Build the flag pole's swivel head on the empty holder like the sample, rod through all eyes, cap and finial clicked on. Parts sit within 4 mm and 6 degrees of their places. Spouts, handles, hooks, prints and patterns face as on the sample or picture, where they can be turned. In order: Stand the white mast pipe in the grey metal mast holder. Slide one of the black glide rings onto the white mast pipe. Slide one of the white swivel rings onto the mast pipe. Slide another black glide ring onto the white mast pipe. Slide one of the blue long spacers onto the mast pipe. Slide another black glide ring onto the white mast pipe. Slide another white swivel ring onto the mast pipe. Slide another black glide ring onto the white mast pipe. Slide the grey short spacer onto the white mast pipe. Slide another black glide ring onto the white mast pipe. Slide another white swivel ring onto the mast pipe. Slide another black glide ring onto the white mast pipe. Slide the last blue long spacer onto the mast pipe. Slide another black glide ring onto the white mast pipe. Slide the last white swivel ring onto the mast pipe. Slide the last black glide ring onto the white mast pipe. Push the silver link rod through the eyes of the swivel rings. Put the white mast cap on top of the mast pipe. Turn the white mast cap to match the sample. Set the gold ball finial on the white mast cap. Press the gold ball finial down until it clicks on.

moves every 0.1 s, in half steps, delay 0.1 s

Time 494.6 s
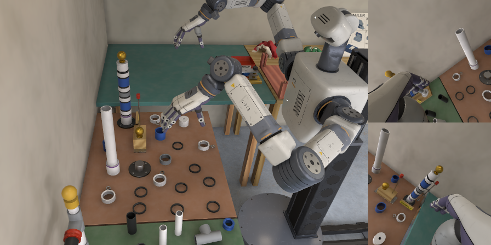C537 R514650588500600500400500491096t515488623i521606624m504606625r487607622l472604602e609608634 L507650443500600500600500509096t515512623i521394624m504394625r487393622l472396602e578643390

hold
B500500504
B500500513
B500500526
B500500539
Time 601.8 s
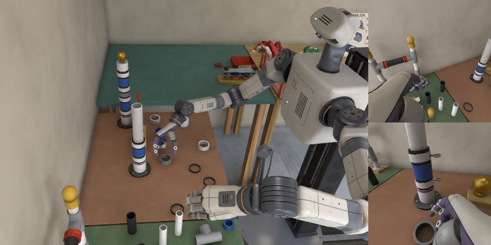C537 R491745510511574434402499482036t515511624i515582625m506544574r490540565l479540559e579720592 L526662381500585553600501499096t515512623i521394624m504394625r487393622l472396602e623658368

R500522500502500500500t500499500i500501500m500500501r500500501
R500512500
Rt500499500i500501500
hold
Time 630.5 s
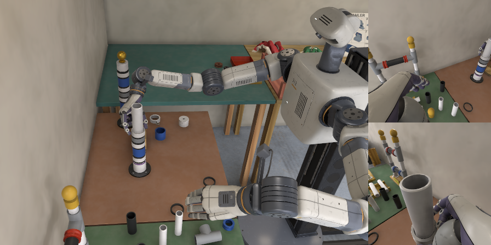C537 R463698496536578449419499441039t515510625i515584625m506544574r490541565l478540559e540679560 L526662381500585553600501499096t515512623i521394624m504394625r487393622l472396602e622658368

R482438529507502505500
R480416531509504507500
R482398529511508507500
R492390515511508507500
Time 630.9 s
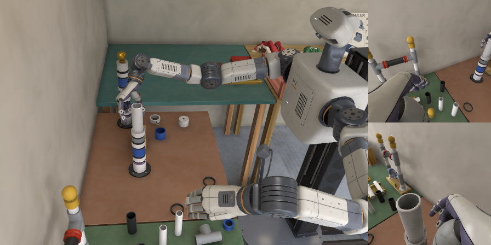C537 R459683502532582452418499443040t515509625i515584625m506544574r490540566l479539559e538669561 L526662381500585553600501499096t515512623i521394624m504394625r487393622l472396602e622658368

R506388497511508507500
R525408475511506507500e496468503
R542430450511502507500e497484496
R555462430511496509500
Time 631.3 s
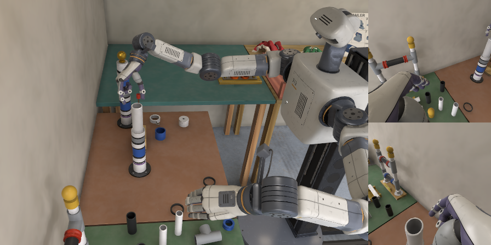C537 R462664499526587457415499447040t515509625i515584625m506544574r490540566l479539559e536661561 L526662381500585553600501499096t515512623i521394624m504394625r487393622l472396602e623658368

R567492415513490508500
R571524410513488508500
R567544413511490507500
R562560417509490507500
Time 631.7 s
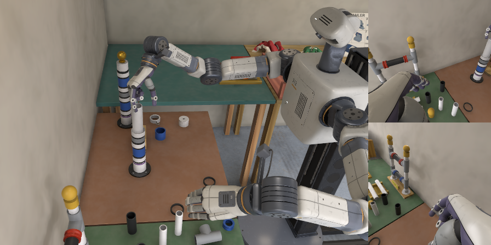C537 R477668480522592468419499441040t515509625i515584625m506544574r490540566l479539559e537668556 L526662380500585553600501499096t515512623i521394624m504394625r487393622l472396602e622658368

R558572422509492507500
R555580428507494505500
R552586433507494505500
R546592437507496505500
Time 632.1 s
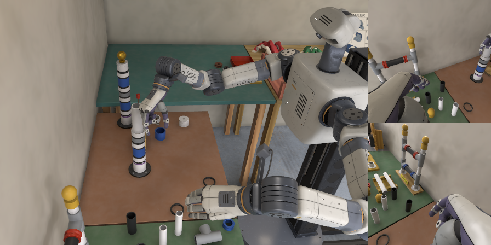C537 R487682467520594473422499438040t515509625i515584625m506544574r490540566l479539559e541679552 L526662381500585553600501499096t515512623i521394624m504394625r487393622l472396602e622658368

R545594440506498503500
R541598444504498503500
R539600446504498503500
R536604451504500503500
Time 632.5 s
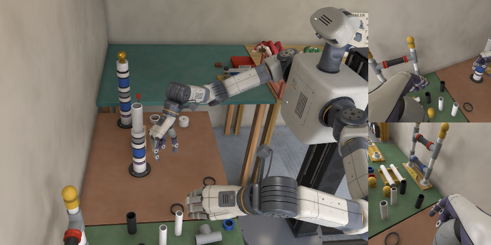C537 R495701456518596477423499436040t515509625i515584625m506544574r490540566l479539559e546689547 L526662381500585553600501499096t515512623i521394624m504394625r487393622l472396602e622658368

R534604455503504504500
R533608457503504504500e530544486
R527610462503506504500
R522610469504508503500
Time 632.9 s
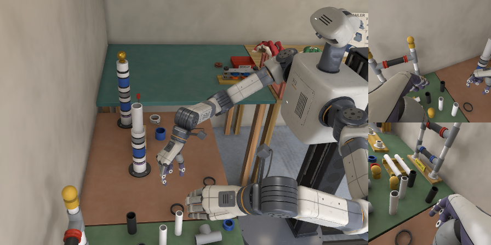C537 R501722448515597479421499438040t515509625i515584625m506544574r490540566l479539559e552698543 L526662381500585553600501499096t515512623i521394624m504394625r487393622l472396602e623657368

R519612475502510502500e521528493
R512596484502510502500e512518498
R505572495500508502500e506512501
R502542498500504500500e504506501
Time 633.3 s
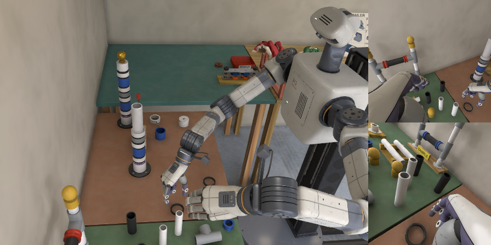C537 R504742444513597480418499443040t515509625i515584625m506544574r490540566l479539559e555703542 L526662381500585553600501499096t515512623i521394624m504394625r487393622l472396602e623658368

R500518500500502500500
hold
hold
R502512498i500499500
